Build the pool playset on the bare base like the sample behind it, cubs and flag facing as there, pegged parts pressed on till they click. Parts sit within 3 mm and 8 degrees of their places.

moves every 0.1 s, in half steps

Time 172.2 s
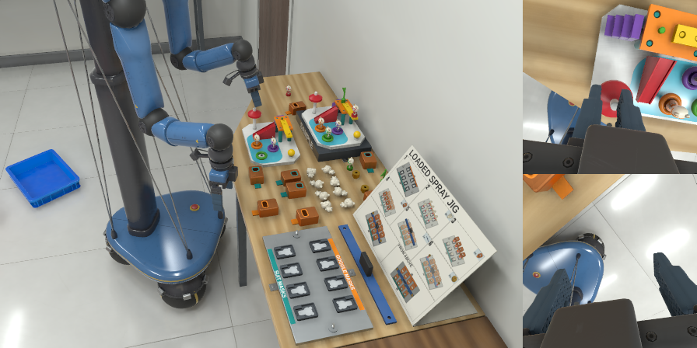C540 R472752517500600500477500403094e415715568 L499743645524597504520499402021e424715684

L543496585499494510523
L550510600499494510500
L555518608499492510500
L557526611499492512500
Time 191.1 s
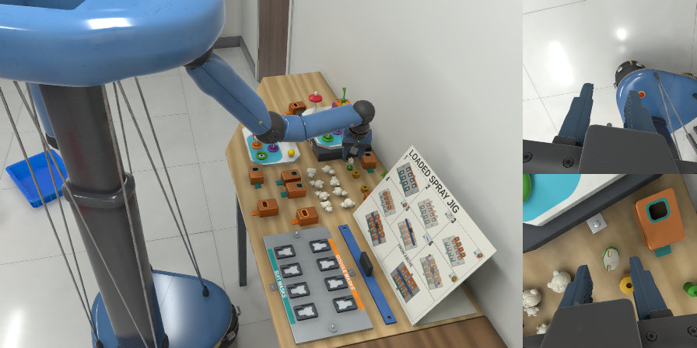C540 R583759580502597526600500491044e507698537 L321762623500600500599500486037e348715549

R501530506500496500500
R501534508
R501532508
R499522506
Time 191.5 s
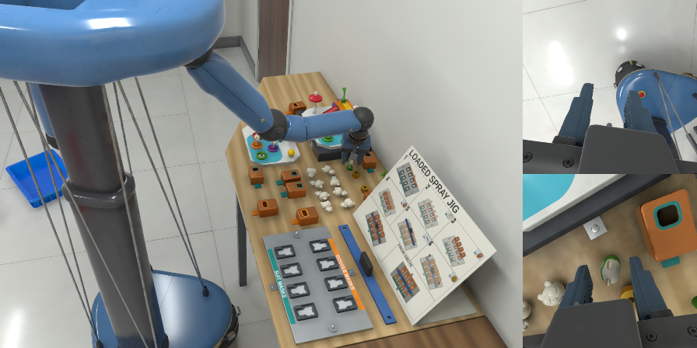C540 R583767582501597525600501493044e509697538 L321762623500600500599500486037e348715549

R500510504
hold
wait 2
R500500500500500500460
R500500500500500500460
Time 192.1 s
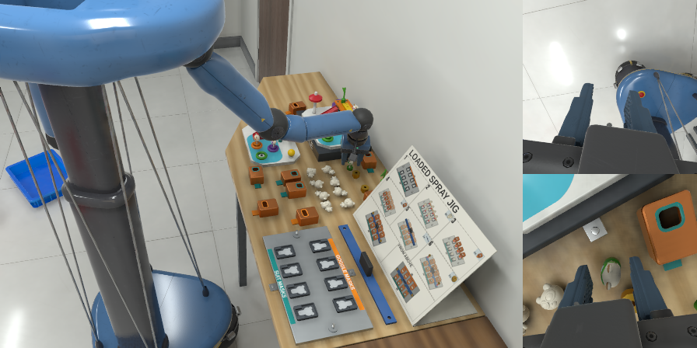C540 R583767583502597526600500493044e509697539 L321762623500600500599500486037e348715549

R500500500500500500460
R500500500500500500460
hold
hold
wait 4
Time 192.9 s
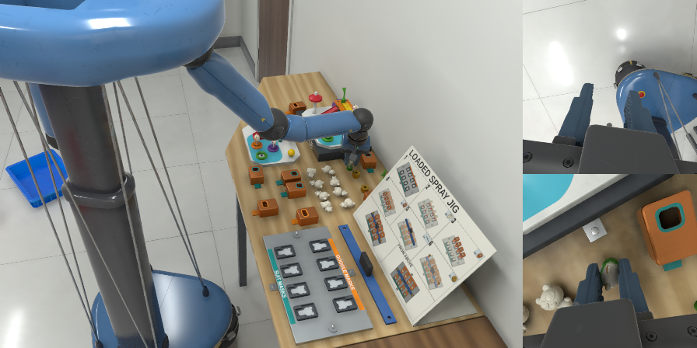C540 R583767583502597526600500493022e509696539 L321762623500600500599500486037e348715549

R500492500
R496480500
R486460500500498500500
R471442505500494500500
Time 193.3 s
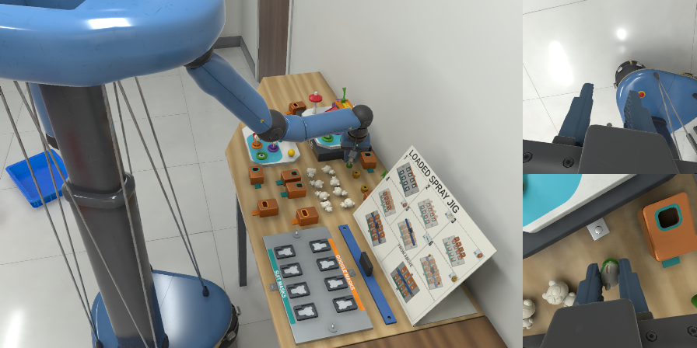C540 R582763583502597526600500493022e507698538 L321762623500600500599500486037e348715549

R441440510500490500500
R412446515500484500500
R387468518500478502500
R375488521500476502500
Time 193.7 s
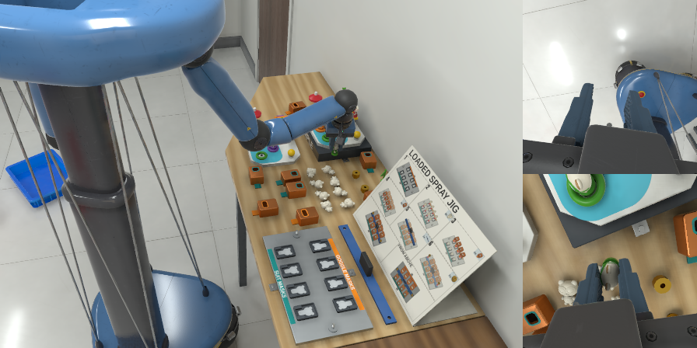C540 R565752586499597525600499505022e494706536 L321762623500600500599500486037e348715549

R371498520502476502500
R369500520502476502500
R369502520500474502500
R371502520500474502500
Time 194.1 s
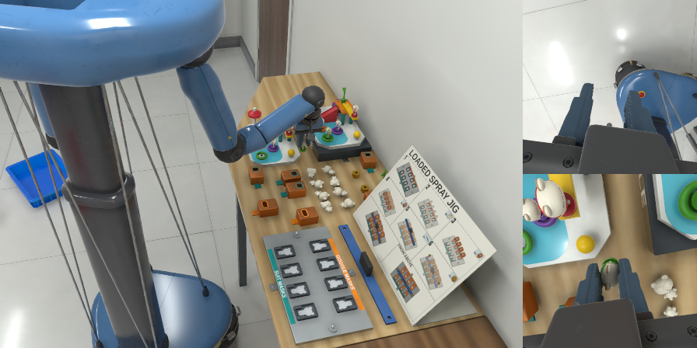C540 R536751590495597525597500523022e475713531 L321762623500600500599500486037e348715549

R371502520500476502500
R375506521500478500500
R392520517502480500500
R414532513502482502500
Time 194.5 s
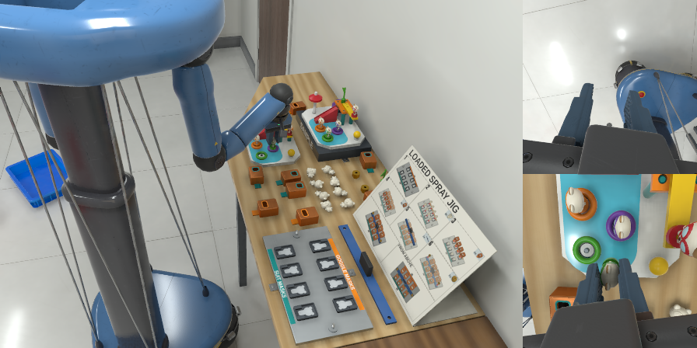C540 R510753594491597524592499539022e462715524 L321762623500600500599500486037e348715549

R447532508
R475524505500496502500
R490514501
R496504500500498500500
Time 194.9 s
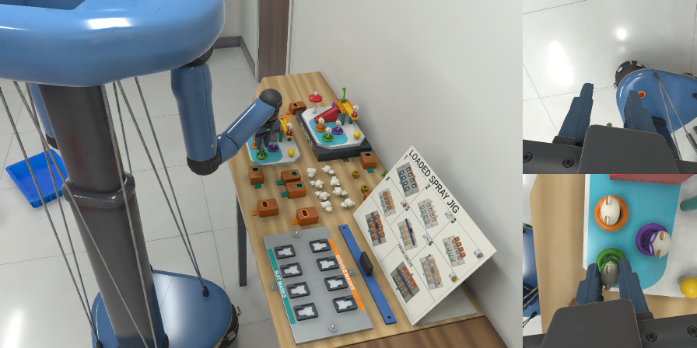C540 R502758595489597523590500543022e459715521 L321762623500600500599500486037e348715549

hold
hold
R502504502
R502508502500502500500
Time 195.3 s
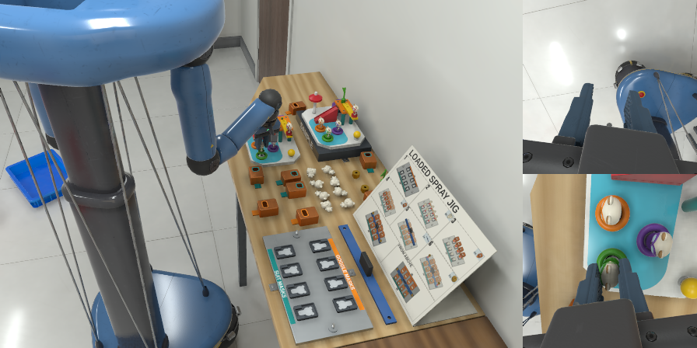C540 R502759595489597523590500544022e459715521 L321762623500600500599500486037e348715549

R502512502
R500512500
R500512500
R500516498
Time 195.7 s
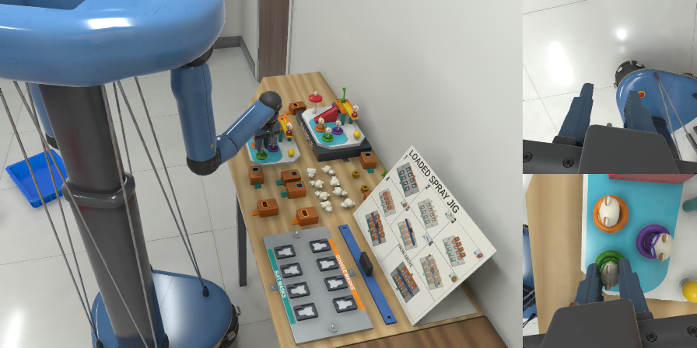C540 R502761595489597523590500543022e459715521 L321762623500600500599500486037e348715549

R500522498
R500528498
R500528498
hold
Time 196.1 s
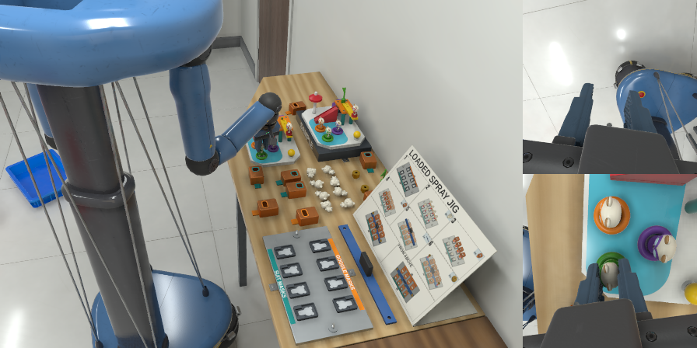C540 R502762596489596524590500543020e459715521 L320762623500600500599500486037e348715549

R502516498
R502510498
R502508496
hold
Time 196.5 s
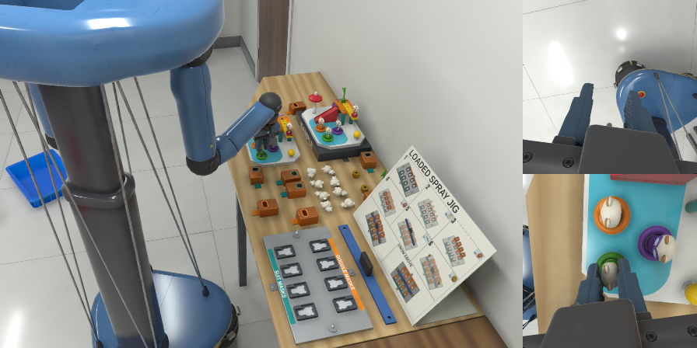C540 R502762596488596524590500543020e459716521 L320762623500600500599500486037e348715549

hold
hold
R502506496
R502504496
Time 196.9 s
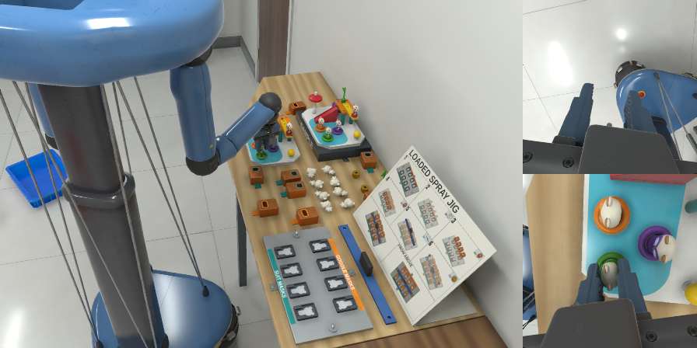C540 R502762596488596524590500543020e459715520 L320762623500600500599500486037e348715549

R502498496
R502492498
R502486500
R500484500
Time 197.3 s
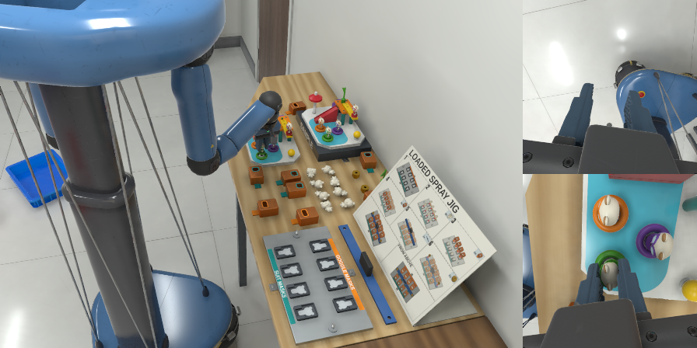C540 R502760595489597523590500543020e459715521 L321762623500600500599500485037e348715549

hold
R500494500
hold
hold
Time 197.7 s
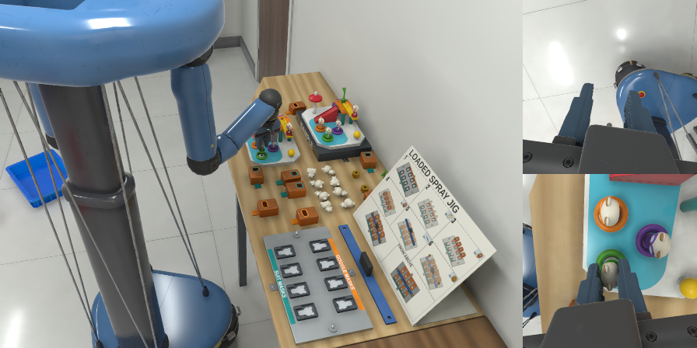C540 R502759595489597523590500543020e459715521 L321762623500600500599500486037e348715549

hold
R500500500502502500500
R500498500502506500500
R500498498504516502500
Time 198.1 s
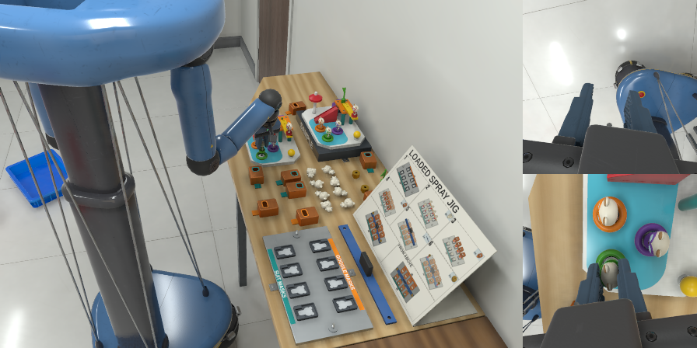C540 R502758595489596525592500540020e459715520 L321762623500600500599500486037e348715549

R500498498508524503500
R500500500510526503500
R500502498508526503500
R500504498506518501500
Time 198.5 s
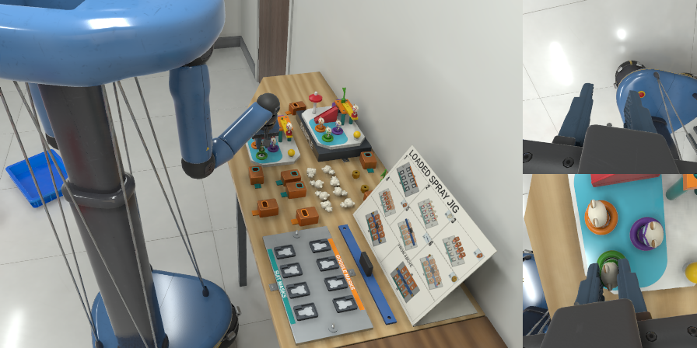C540 R502759595493594532598500521020e456715517 L321762623500600500599500486037e348715549

R500506500502510500500
hold
R500500500
hold
hold
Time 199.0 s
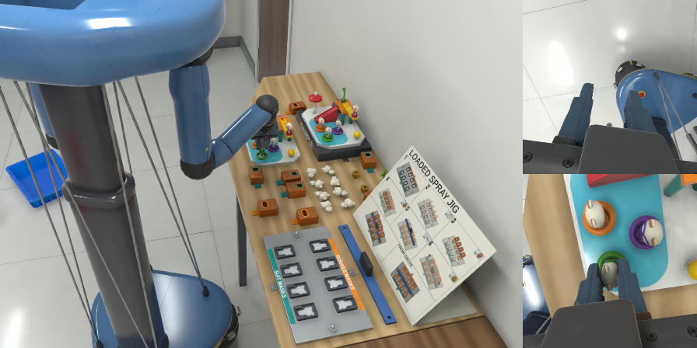C540 R502759595494594533598500519020e455715516 L321762623500600500599500486037e348715549

R500504498
R500508498
R500512500
R500512500
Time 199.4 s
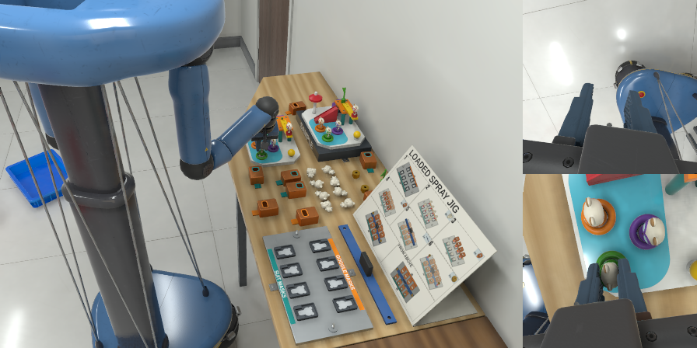C540 R502761595494594533598500519020e455715516 L321762623500600500599500486037e348715549

R500512500
R500512500
R500518500
R500520500
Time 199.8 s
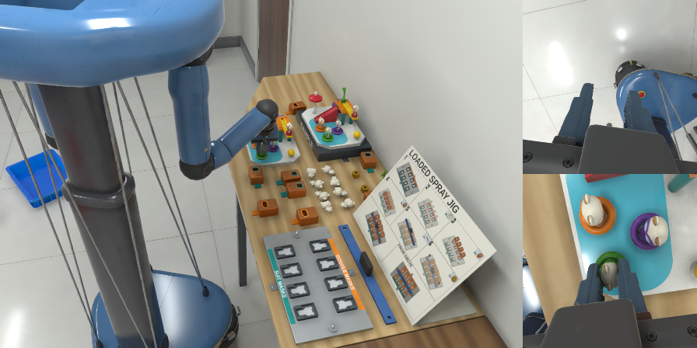C540 R502763595493594533598500519020e454715515 L320762623500600500599500486037e348715549

R500514500
R500512500
R500506500
R500502500
